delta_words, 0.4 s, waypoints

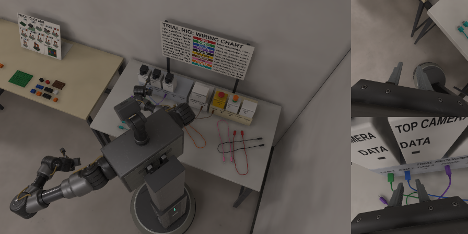R -226 1763 1179, 16 83 54, 96 0 -29, 32. L -645 1665 583, -8 93 37, 97 0 23, 36. Base. Camera 1874, -1 88 48, 100 1 0

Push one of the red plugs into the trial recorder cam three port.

R right 21 up 14 near 76 tipaway 15 ccw 22 tipright 2 open 1 L right 1 up 1 tipaway 0 B500500500
